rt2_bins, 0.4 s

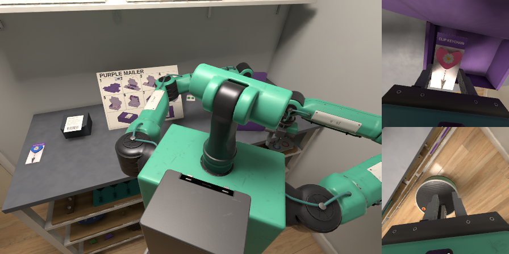R 411 -188 150, 0 1 -100, 0 -100 -1, 30. L 652 9 119, 0 1 -100, 35 -94 -1, 55. Base. Camera -249 -23 747, 71 22 -67, 33 -94 4

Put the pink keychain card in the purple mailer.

0 128 128 128 128 128 128 186 162 59 124 128 128 128 151 128 128 128
